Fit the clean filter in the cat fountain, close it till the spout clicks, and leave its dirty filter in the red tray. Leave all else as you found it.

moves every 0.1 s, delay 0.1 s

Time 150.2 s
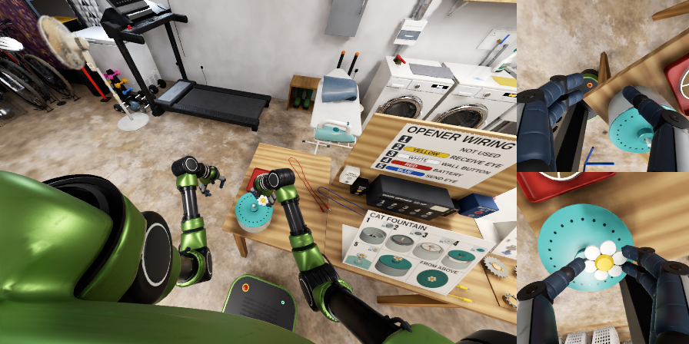C553 R502683343501600500588500453044t500470644i512531646m488531646e546652257 L448685359500600500585500553049t500534645i512468646m488468647e451659270

R476504495
R489504497
R497501498
hold
hold
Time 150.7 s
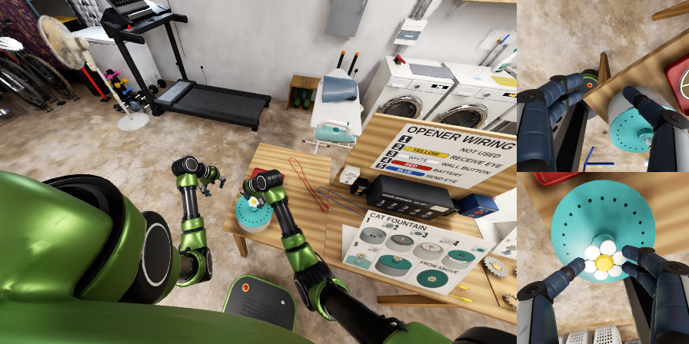C553 R496684342500600500588500453044t500470644i512531646m488531646e544652257 L448685359500600500585500553049t500534645i512468646m488468647e451659270

hold
R500503499
R499506500499500499500
R499507500
R500506500
R501505499
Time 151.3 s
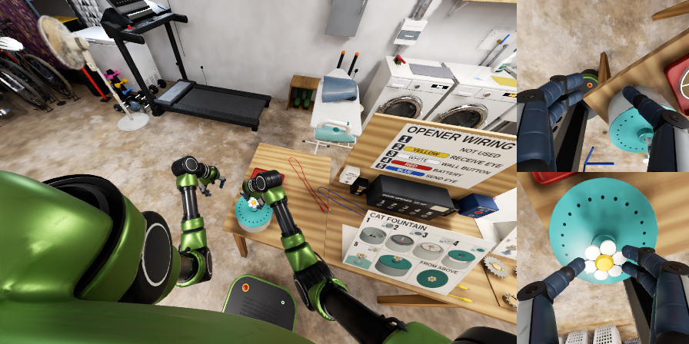C553 R496686343501600499588499453044t500470644i512531646m488531646e544652258 L448685359500600500585500553049t500534645i512468646m488468647e451659270

R501505498500500499500
hold
R500503498
hold
hold
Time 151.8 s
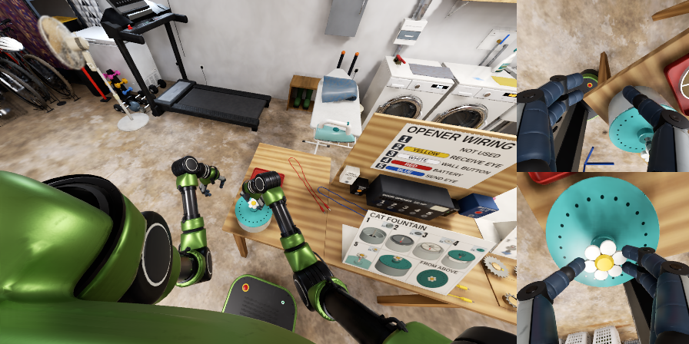C553 R496688342502600499588498453044t500470644i512531646m488532646e544652257 L448685359500600500585500553049t500534645i512468646m488468647e451659270

hold
R501503499
R501507499
R501510499
R501510499
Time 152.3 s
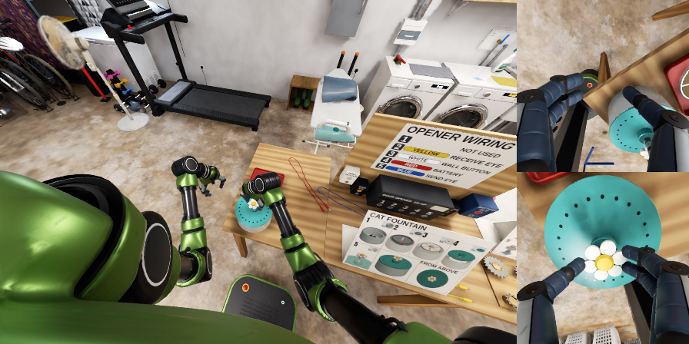C553 R496690342502600499588498453044t500470644i512531646m488532646e544652257 L448685359500600500585500553049t500534645i512468646m488468647e451659270

R500507499
hold
R500502499
R501499499
R501497499
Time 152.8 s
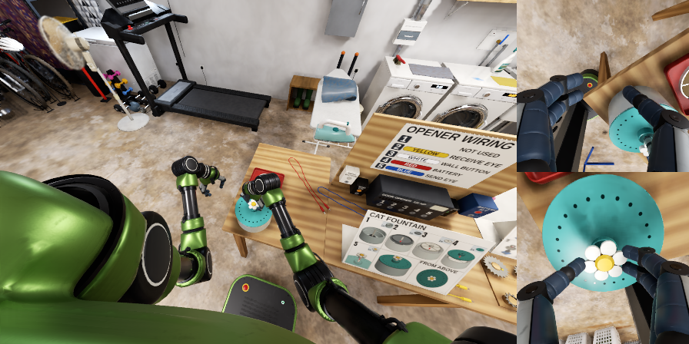C553 R496691343502600499588498453044t500470644i512531646m488532646e544652257 L448685359500600500585500553049t500534645i512468646m488468647e450659271

R500496499
hold
L501498498
hold
hold
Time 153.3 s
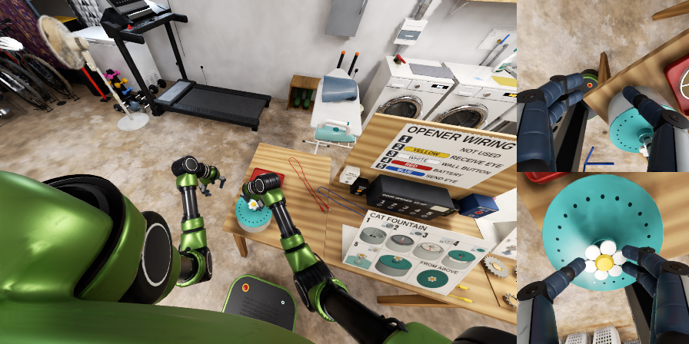C553 R496691342502600499588498453044t500470644i512531646m488532646e544652257 L448685359500600500585500553049t500534645i512468646m488468647e451659270

hold
Rt500511498i500490498m500490498
Rt500499500i500499500m500499500
Rt500499500i500501500m500501500
Rt500498500i500502500m500502500
Rt500497500i500503500m500503500
R501499498t500491500i500507500m500507500
Rt500485501i500515500m500515500
